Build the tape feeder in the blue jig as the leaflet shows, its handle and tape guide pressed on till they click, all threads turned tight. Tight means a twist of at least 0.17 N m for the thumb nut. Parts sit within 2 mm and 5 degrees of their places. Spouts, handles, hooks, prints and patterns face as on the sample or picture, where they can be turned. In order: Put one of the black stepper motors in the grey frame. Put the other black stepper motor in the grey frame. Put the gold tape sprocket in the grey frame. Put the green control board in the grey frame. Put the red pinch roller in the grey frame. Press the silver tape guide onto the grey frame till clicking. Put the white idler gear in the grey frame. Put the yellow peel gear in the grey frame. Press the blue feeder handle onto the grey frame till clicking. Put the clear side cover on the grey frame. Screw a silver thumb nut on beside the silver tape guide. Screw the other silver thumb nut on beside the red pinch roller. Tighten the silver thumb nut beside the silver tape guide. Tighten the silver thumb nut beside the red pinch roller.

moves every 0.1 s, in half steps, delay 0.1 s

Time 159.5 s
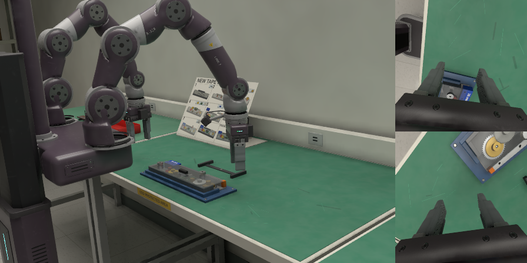C514 R523606559500600500490500600060e483493548 L440605651500600500573500568061e411487633

done
